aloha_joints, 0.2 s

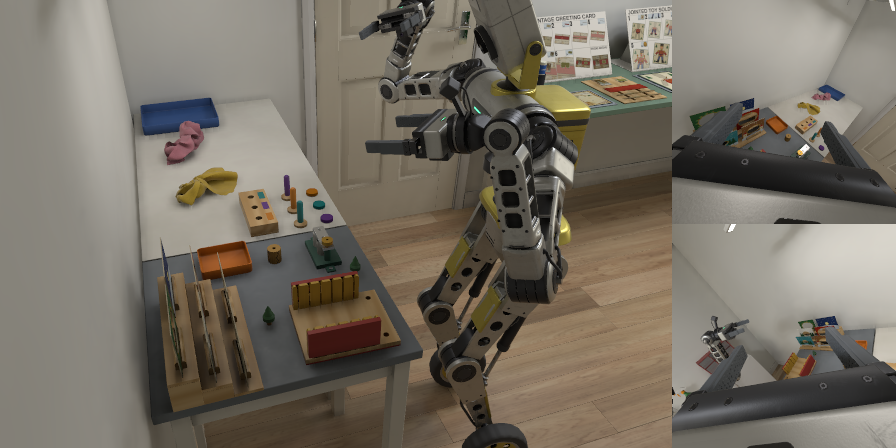R joints 53 51 21 138 -80 81 41, 312 -192 547, 65 75 -10, 70 -64 -31, 110. L joints 38 53 25 121 -87 86 1, 408 299 499, 76 -61 -23, -62 -78 1, 110. Torso joints 425. Base. Camera 635 1200 919, -12 -82 -55, -99 15 0
[0.665, 0.921, 0.442, 2.117, -1.511, 1.498, 0.013, 1.00, 0.918, 0.897, 0.364, 2.412, -1.392, 1.421, 0.720, 1.00, 0.425, 0.000, 0.000, 0.000]

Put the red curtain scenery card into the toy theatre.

[0.667, 0.923, 0.441, 2.118, -1.509, 1.498, 0.016, 1.00, 0.918, 0.897, 0.361, 2.412, -1.394, 1.419, 0.721, 1.00, 0.425, 0.017, 0.001, 0.086]
